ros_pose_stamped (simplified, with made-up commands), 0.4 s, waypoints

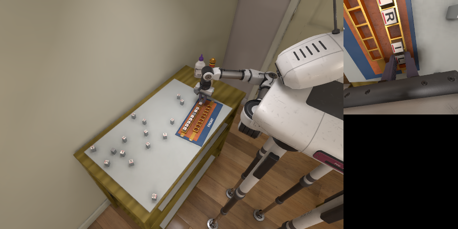R 594 -153 52, 0 0 -100, 98 18 0, 19. Base. Camera 191 680 967, 40 -51 -76, -78 -63 1
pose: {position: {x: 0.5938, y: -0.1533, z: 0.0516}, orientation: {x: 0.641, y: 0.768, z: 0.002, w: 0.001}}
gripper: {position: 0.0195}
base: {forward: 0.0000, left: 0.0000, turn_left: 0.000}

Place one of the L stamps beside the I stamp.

pose: {position: {x: 0.5937, y: -0.1532, z: 0.0501}, orientation: {x: 0.641, y: 0.768, z: 0.002, w: 0.001}}
gripper: {position: 0.0335}
base: {forward: -0.0002, left: -0.0001, turn_left: 0.000}
